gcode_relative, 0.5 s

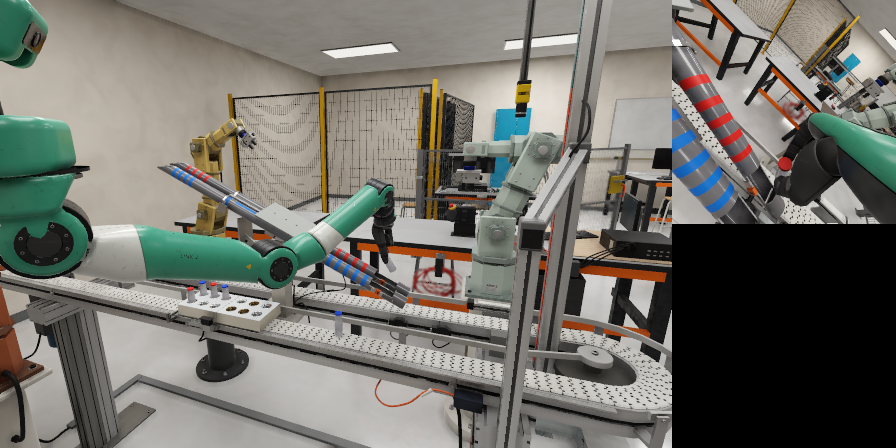R 883 264 1169, 11 -8 -99, 61 80 0, 5, tips 21 40 153, 24 76 154, 9 55 79. Camera 298 -686 1560, 38 89 -24, 92 -40 -2

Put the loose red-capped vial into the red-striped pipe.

G91 G1 X0.3 Y1.8 Z-19.7 A-0.8 B-0.7 C0.1 S0.0
